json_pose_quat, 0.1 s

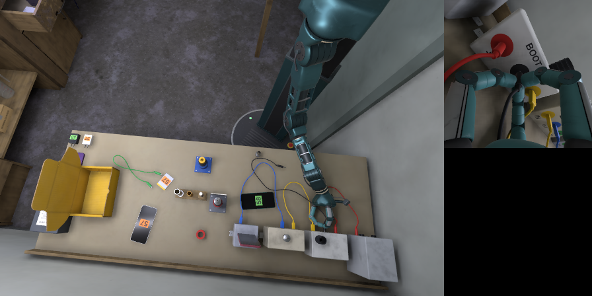R 444 470 43, 84 53 -10, 51 -71 49, 6, tips 0 -11 136, 12 7 137, -7 4 136. Base. Camera 688 71 1072, -24 -17 -95, -61 80 1
{"arm": {"position": [0.444, 0.470, 0.043], "rotation": [0.015, -0.636, -0.384, -0.670], "gripper": 0.006, "thumb": [0.000, -0.011, 0.136], "index": [0.012, 0.007, 0.137], "middle": [-0.007, 0.004, 0.136]}, "base": [0.000, 0.000, 0.000]}

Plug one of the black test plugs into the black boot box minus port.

{"arm": {"position": [0.449, 0.473, 0.041], "rotation": [0.014, -0.638, -0.385, -0.667], "gripper": 0.008, "thumb": [0.000, 0.007, 0.122], "index": [-0.013, -0.007, 0.114], "middle": [0.014, -0.008, 0.114]}}
